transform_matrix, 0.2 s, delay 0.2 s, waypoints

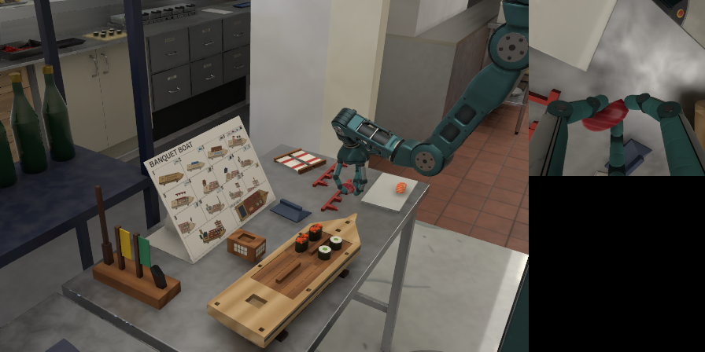R 454 -98 77, -11 10 -99, -1 100 10, 26, tips 0 -22 152, 18 10 152, -19 11 152. Base. Camera -26 1218 831, 46 -76 -46, -85 -53 2
matrix: -0.994 -0.006 -0.112 0.454 -0.017 0.995 0.096 -0.098 0.111 0.097 -0.989 0.077; gripper: 0.026; thumb: 0.000 -0.022 0.152; index: 0.018 0.010 0.152; middle: -0.019 0.011 0.152
base: 0.000 0.000 0.000

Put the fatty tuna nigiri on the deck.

matrix: -0.860 -0.479 -0.178 0.474 -0.501 0.858 0.115 0.021 0.097 0.188 -0.977 0.092; gripper: 0.012; thumb: 0.000 -0.019 0.150; index: 0.014 0.007 0.150; middle: -0.014 0.008 0.150
base: -0.001 0.000 0.000
